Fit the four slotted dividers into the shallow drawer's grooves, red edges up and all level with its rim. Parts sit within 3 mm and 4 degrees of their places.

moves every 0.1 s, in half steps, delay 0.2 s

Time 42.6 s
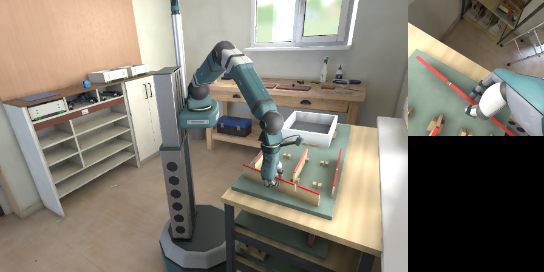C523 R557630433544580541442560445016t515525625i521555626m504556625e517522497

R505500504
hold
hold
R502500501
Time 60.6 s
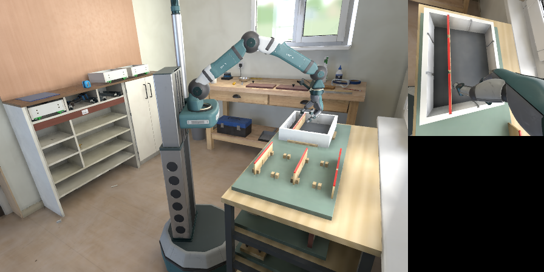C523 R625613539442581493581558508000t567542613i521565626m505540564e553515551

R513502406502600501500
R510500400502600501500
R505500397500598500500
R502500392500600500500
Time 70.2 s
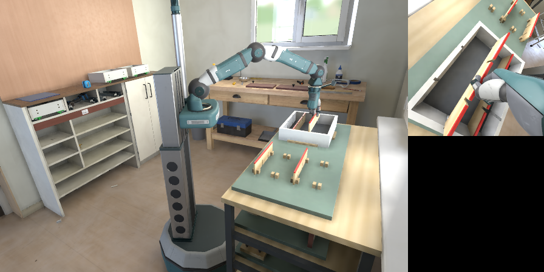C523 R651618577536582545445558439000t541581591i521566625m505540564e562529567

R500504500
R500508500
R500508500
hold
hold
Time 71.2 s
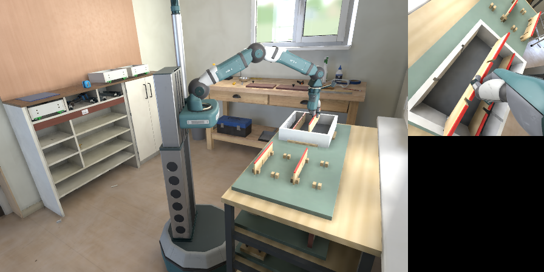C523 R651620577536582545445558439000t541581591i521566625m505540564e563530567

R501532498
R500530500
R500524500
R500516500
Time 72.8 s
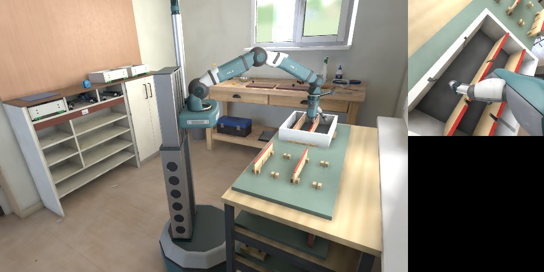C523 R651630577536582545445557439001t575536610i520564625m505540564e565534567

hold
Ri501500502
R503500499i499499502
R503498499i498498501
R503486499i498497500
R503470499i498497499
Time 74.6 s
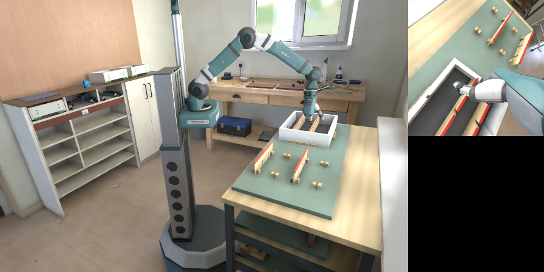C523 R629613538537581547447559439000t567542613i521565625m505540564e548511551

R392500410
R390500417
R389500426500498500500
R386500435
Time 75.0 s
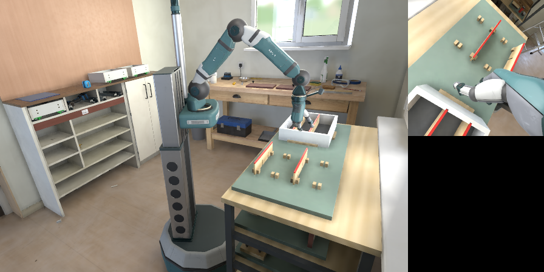C523 R607613518537580547448560439000t566543613i521565625m505540564e536502542

R385500445500498500500
R385500453
R389502465500498500500
R397502474
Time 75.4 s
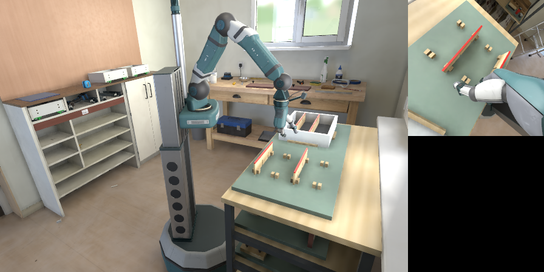C523 R583613505537580547449560438000t566543613i521565625m505540564e523495538

R417504483498500499500
R440506490
R468510496500500500500
R486512498
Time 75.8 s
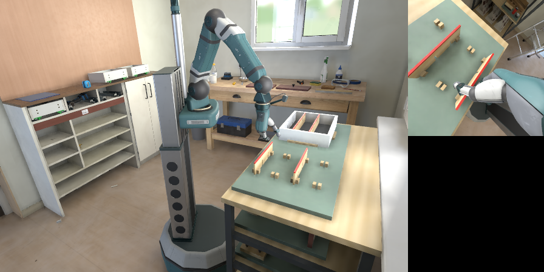C523 R563614500538580547450560438000t566543613i521565625m505540564e512491538

R496512499
R498510499
R500506500
R500504500
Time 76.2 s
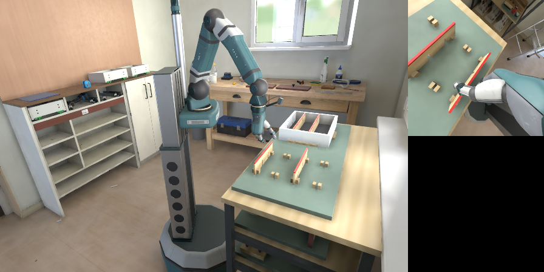C523 R560616500538580547450560438000t566543613i521565625m505540564e510491538

hold
hold
hold
R501506498
R501512496
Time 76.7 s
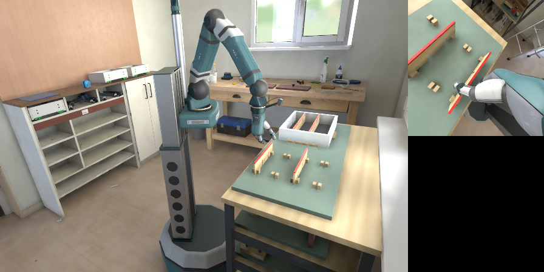C523 R560617500538580547450560438000t566543613i521565625m505540564e511491537

R501526498
R500536500
R500546500
R501548498
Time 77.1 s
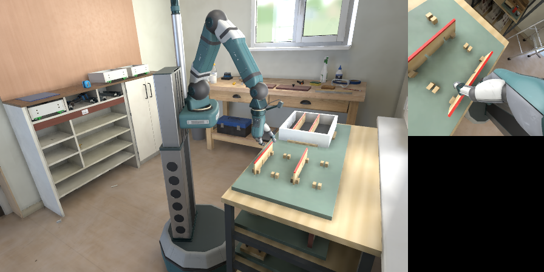C523 R560621499537580547450560438000t566543613i521565625m505540564e512492535

R501542496
R503532497
R505518497
R505508497
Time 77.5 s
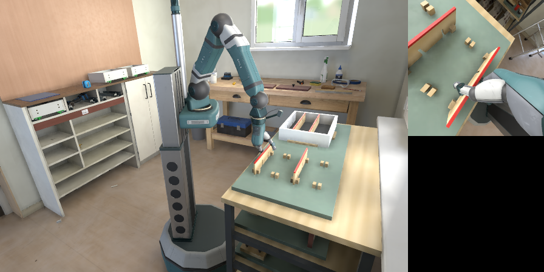C523 R560630499537580547450560438000t566543613i521565625m505540564e518496530

hold
hold
hold
Rt483523493
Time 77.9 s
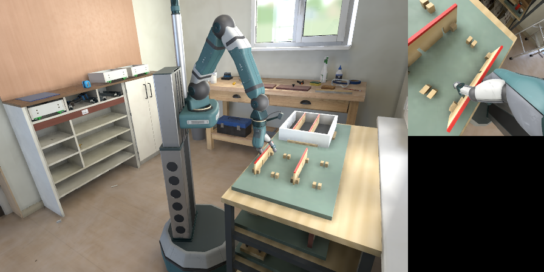C523 R561632498537580547450560438000t566543613i521565625m505540564e520498528

Rt479533486
Rt481531484
Rt488521482
Rt492512483
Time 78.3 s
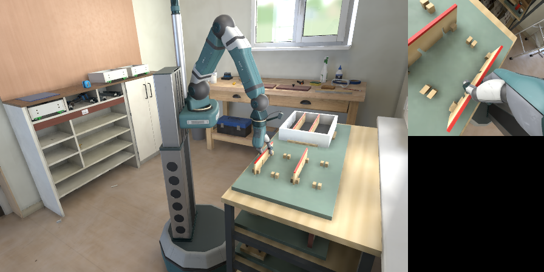C523 R561631498538580547450560438000t553560609i521565625m505540564e520498528

Rt490510483i501499500
Rt491508483i502498500
Rt492507485i503497499
Rt493507489i503495499
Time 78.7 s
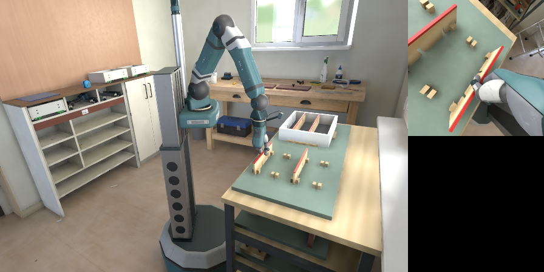C523 R561631499538580547450560438000t541580590i520566626m505540564e520498528

Ri504494499
Ri504494499
hold
R500498500
R500486500
R500470500
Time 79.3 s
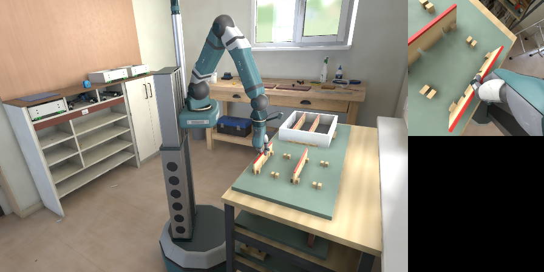C523 R561631499538580547450560438000t541580589i522565625m505540564e520498528

R500444500
R503422499
R502410501498496499500
R505412504500494500500
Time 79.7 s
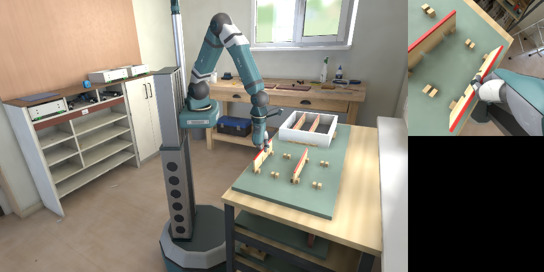C523 R561625499538580547450560438000t541580589i522565625m505540564e516495532

R522432509500486500500
R541458515502476501500
R568482525502462501500
R587496538502450501500
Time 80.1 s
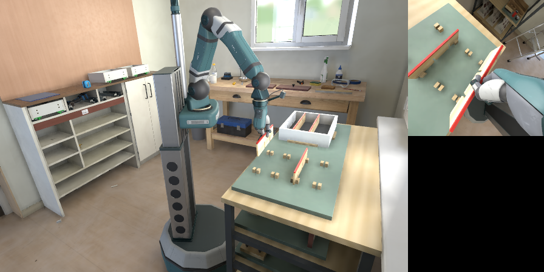C523 R562609499537580548452560436000t541580589i522565625m505540564e508489541

R599500552500442500500
R604500562500438500500
R605500573500436500500
R603500580500436500500
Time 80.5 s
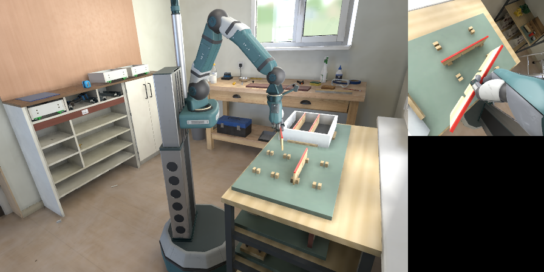C523 R578606507517580558476560424000t541580589i522565625m505540564e516492541

R600500588500436500500
R596500595500436500500
R591502604500436500500
R585502610500438500500
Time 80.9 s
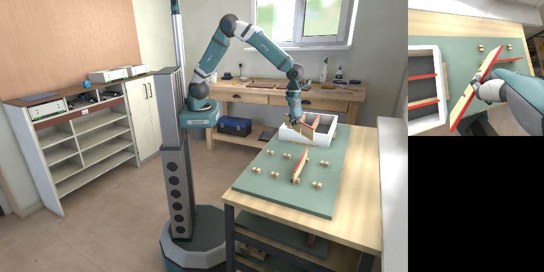C523 R599606523489579560512561422000t541580589i522565625m505540564e529497543

R576502612500440500500
R565502608500444500500
R550504589500456500500
R534506565500468500500
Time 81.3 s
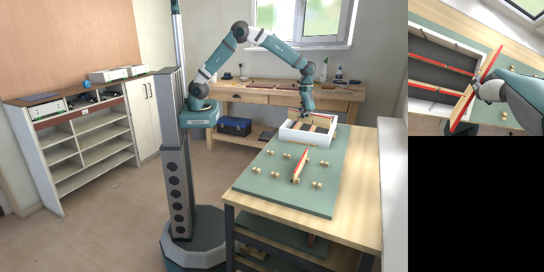C523 R616606545463579549545562435000t541580589i522565625m505540564e542505551

R520508538500482500500
R507510517501492498500
R503510505
R500508500
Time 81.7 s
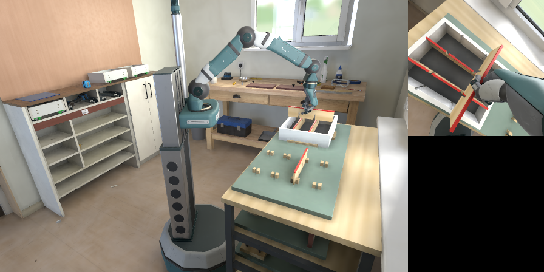C523 R623607559451578539559562449000t541580589i522565625m505540564e549510557

R501506498
hold
hold
hold
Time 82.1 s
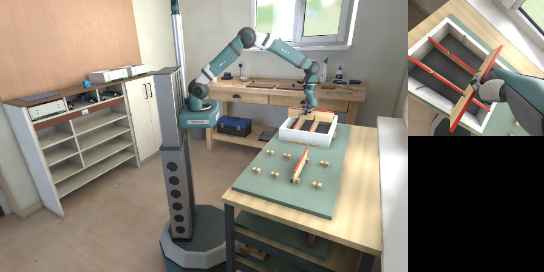C523 R623609560452579538560562449000t541580589i522565625m505540564e549511557

hold
R496508499500502500500
R492516498500504500500
R494520498
R498520499
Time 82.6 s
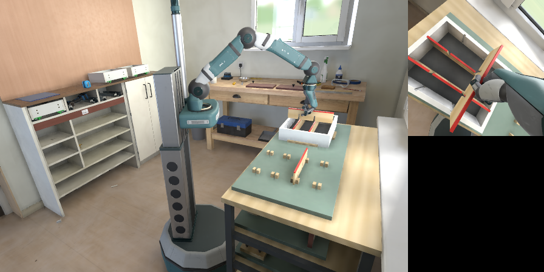C523 R623610560452579539560562449000t541580589i522565625m505540564e549511557

R500518500
R500516500
R500516500
R502516501
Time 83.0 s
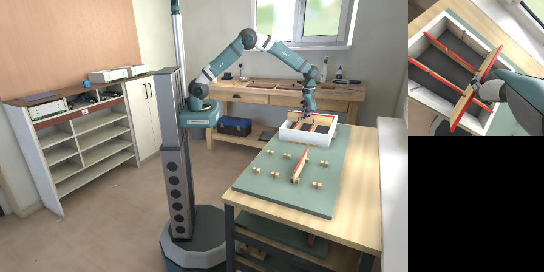C523 R622614560452579539559562448000t541580589i522565625m505540564e550512557

R502514501
R500508500
R500504500
hold
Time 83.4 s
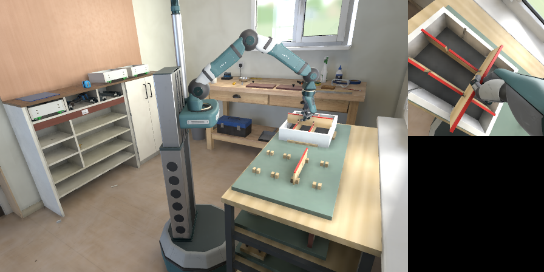C523 R623617560452579539559562448000t541580589i522565625m505540564e551513557

R500500500
hold
R500500500
R502510501
R501520503
R501530503
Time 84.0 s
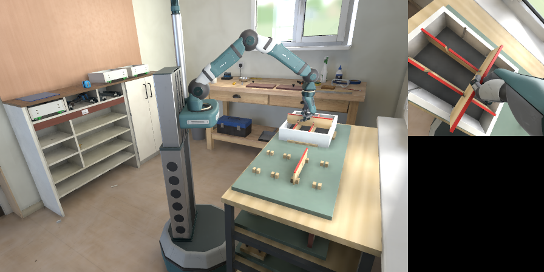C523 R623617560452579539559562448000t541580589i522565625m505540564e552514557

R501536503
R501538503
R501534503
R499528502
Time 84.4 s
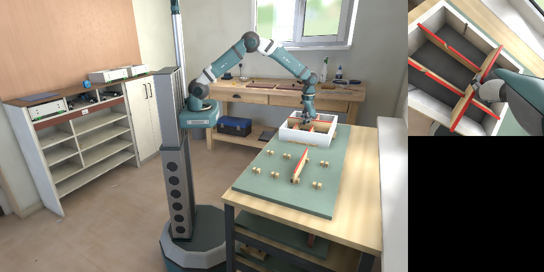C523 R623623560452579539559562448000t541580589i522565625m505540564e554516557

R499520502
Rt495503496i498499500
R500506500t496502497
R500502500t496501498i498499500
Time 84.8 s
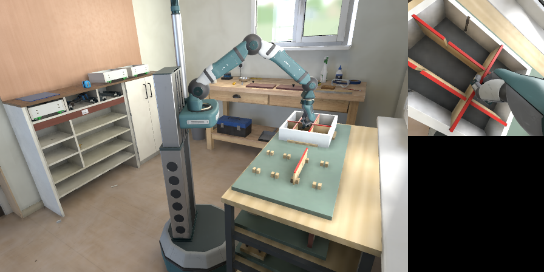C523 R623628560452579539559562448000t541580589i522565625m505540564e556519557

Rt497500499i500498500
Rt503494507i503498500
Rt514477519i505498500
Rt518470521i505498500
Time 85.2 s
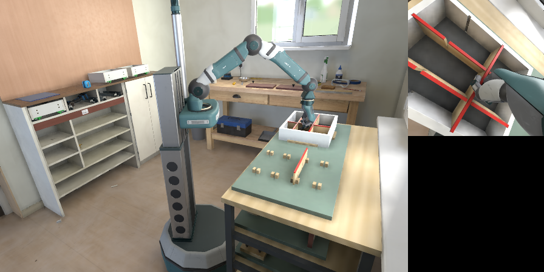C523 R623629561452579539559562448000t540579590i519565625m505540564e556519557

Rt521467516i505498500
R501500503500500500500t523468505i502499499
Rt521485497i499500499
Rt513496496i496501499
